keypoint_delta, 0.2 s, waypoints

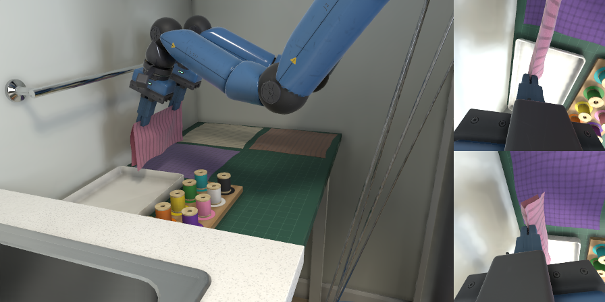R -159 253 1086, -36 92 14, 86 38 -33, 2. L -218 254 932, -36 92 14, 86 39 -33, 2. Base. Camera 437, -1 35 94, 100 3 0

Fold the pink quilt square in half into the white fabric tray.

R487501477502501500494498503 L486500478496497501504501498 B500500500
